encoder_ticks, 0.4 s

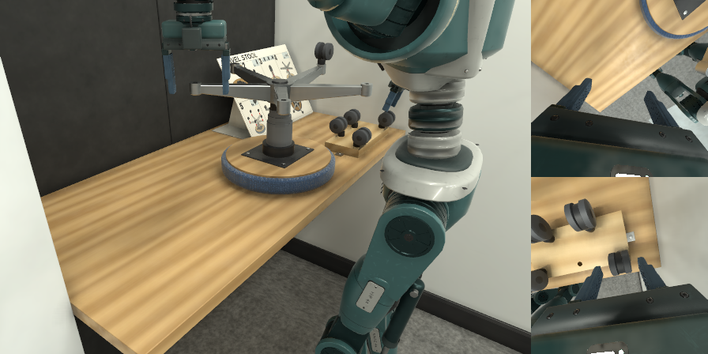R joints 13 113 -83 109 139 -4 -42, 195 -568 114, 30 -2 -95, -9 -100 0, 62. L joints 115 55 -112 119 -78 82 1, 391 219 317, 0 0 -100, -87 -50 0, 93. Torso joints 494. Base. Camera -108 818 507, 45 -77 -45, -86 -50 1
2200,3339,1107,3289,3634,2005,1574,62,3351,2670,775,3406,1155,2980,2058,93,494,0,0,2048

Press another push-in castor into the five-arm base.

2188,3323,1117,3278,3632,2010,1579,62,3351,2669,775,3405,1155,2980,2058,93,493,0,0,2048
